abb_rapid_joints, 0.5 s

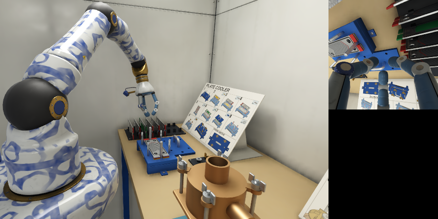R joints -41 44 -1 75 -16 73 24, 496 282 990, 4 -34 -94, 92 37 -9, 20, tips 0 -18 147, 16 10 147, -16 9 147. Torso joints 576. Base. Camera 53 -462 1232, 56 79 -25, 82 -57 2
MoveAbsJ [-41.3,44.2,-0.9,74.8,-16.5,72.9,24.3], vmax, fine, tool0;
g_MoveTo 20.2;
Set_thumb [0.0,-17.6,146.9];
Set_index [15.7,9.5,146.9];
Set_middle [-15.8,9.3,146.8];
Set_torso [575.7];
Set_base [0.0,0.0,0.0];

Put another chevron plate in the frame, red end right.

MoveAbsJ [-30.2,56.3,1.9,55.3,3.7,62.9,40.7], vmax, fine, tool0;
g_MoveTo 20.8;
Set_index [16.2,10.0,146.3];
Set_middle [-15.7,9.3,146.9];
Set_base [0.0,-0.2,0.0];
